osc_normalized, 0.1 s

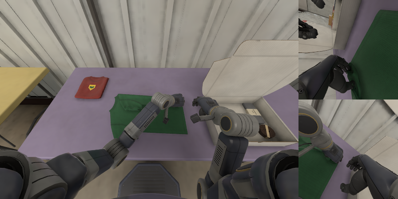R 393 -239 146, 21 0 -98, 98 -1 21, 55, tips 15 12 124, 21 82 125, 4 82 125, -12 82 122, -27 84 109. L 522 -168 35, 59 0 -81, -2 100 -2, 35, tips 15 -22 125, 21 -72 125, 4 -72 125, -12 -72 121, -28 -74 110. Base. Camera 108 -1 611, 61 0 -79, 0 -100 0

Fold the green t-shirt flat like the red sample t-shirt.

[0.000, 0.000, 0.000, 0.000, 0.000, 0.000, -0.14, 0.000, 0.000, 0.000, 0.000, 0.000, 0.000, 0.000, 0.000, 0.000, 0.000, 0.000, 0.000, 0.000, 0.000, 0.000, -0.043, 0.022, 0.068, 0.001, 0.025, 0.014, 0.27, 0.000, 0.000, 0.000, 0.000, 0.000, 0.000, 0.000, 0.000, 0.000, 0.000, 0.000, 0.000, 0.000, 0.000, 0.000, 0.000, 0.000, 0.000]
